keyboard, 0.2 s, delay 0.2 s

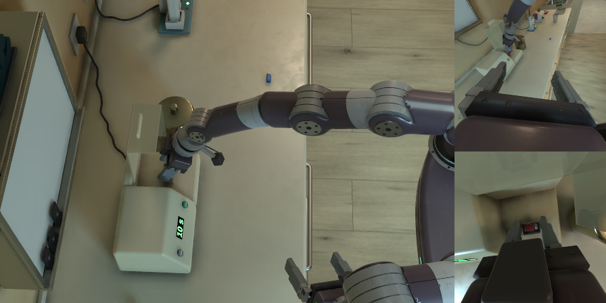R -209 1635 945, -46 89 3, 6 0 100, 42. L 126 1426 594, -36 33 87, 91 32 25, 94. Camera 1721, -3 86 52, 100 3 0

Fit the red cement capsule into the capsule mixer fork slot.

R> d14 r30 s1 i1 j2 x8
